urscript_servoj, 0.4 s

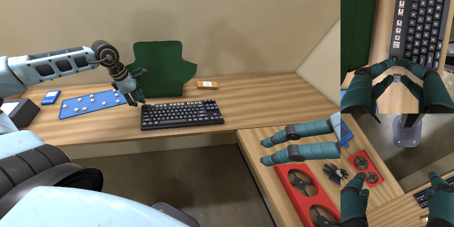R joints 118 51 -72 127 129 -108 -4, 284 -150 1255, 0 0 -100, 0 100 0, 112, tips 19 -66 131, 19 66 131, -19 66 131, -19 -66 131. L joints -35 98 35 116 -78 72 -114, 437 328 1074, 17 -23 -96, -79 -61 0, 10, tips 19 13 131, 19 -13 131, -19 -14 131, -19 14 131. Torso joints 780. Base. Camera 123 34 1476, 58 27 -77, 42 -91 0
servoj([2.0518, 0.8905, -1.2647, 2.2222, 2.2539, -1.8873, -0.0779]) # right
rq_move(0) # right
set_thumb([0.019, -0.066, 0.131]) # right
set_index([0.019, 0.066, 0.131]) # right
set_middle([-0.019, 0.066, 0.131]) # right
set_ring([-0.019, -0.066, 0.131]) # right
servoj([-0.6135, 1.7094, 0.6159, 2.0170, -1.3527, 1.2524, -1.9825]) # left
rq_move(232) # left
set_thumb([0.019, 0.013, 0.131]) # left
set_index([0.019, -0.013, 0.131]) # left
set_middle([-0.019, -0.014, 0.131]) # left
set_ring([-0.019, 0.014, 0.131]) # left
set_torso([0.780])
set_base([0.000, 0.000, 0.0000])

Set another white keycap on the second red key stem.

servoj([2.0538, 0.8901, -1.2624, 2.2224, 2.2585, -1.8871, -0.0752]) # right
servoj([-0.8321, 2.1037, 0.6871, 1.8643, -1.1418, 0.9904, -2.0338]) # left
set_middle([-0.019, -0.011, 0.130]) # left
set_ring([-0.019, 0.011, 0.130]) # left
set_base([0.000, 0.000, -0.0003])
